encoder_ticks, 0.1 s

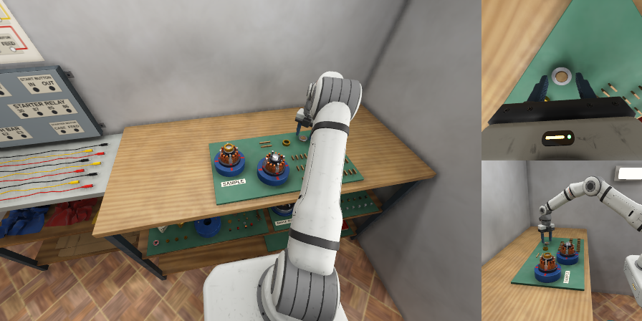R joints 25 54 67 0 59 19, 674 -292 45, 0 0 -100, -70 -72 0, 53. Torso joints 451. Base. Camera 1 137 680, 66 -11 -74, -17 -99 0
2337,2658,2816,2048,2721,2260,53,451,0,0,2048

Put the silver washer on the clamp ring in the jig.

2337,2663,2819,2048,2713,2261,53,451,0,0,2048
